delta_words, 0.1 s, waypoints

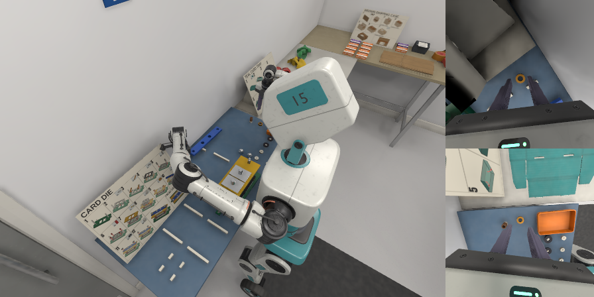R 262 894 1109, 0 100 0, 70 0 -71, 44. L -194 971 704, -4 100 -3, -48 0 88, 44. Base. Camera 1896, 1 75 66, 100 -2 0

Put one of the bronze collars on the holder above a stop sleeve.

R right 0 L up 1 tipaway 0 close 6 B500500500
